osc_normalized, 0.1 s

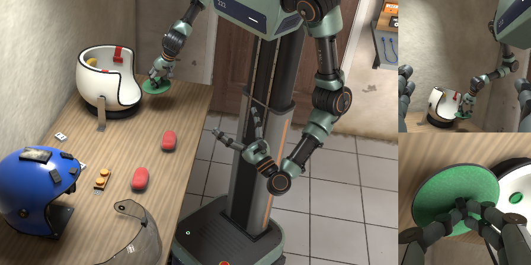R 105 -415 142, 9 -34 -94, 94 -27 19, 3, tips 0 -12 144, 12 10 147, -12 6 146. L 251 156 345, -3 -88 47, -97 14 21, 126, tips 0 75 145, 12 -74 147, -12 -74 147. Base. Camera 1266 989 1321, -56 -55 -62, -73 68 7

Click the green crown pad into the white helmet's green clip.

[-0.127, 0.077, -0.067, -0.041, -0.035, -0.194, 1.00, 0.000, 0.000, 0.000, 0.000, 0.000, 0.000, 0.000, 0.000, 0.000, 0.000, 0.000, 0.000, 0.000, 0.000, 0.000, -1.00, 0.000, 0.000, 0.000, 0.000, 0.000, 0.000, 0.000, 0.000, 0.000, 0.000, 0.000, 0.000]
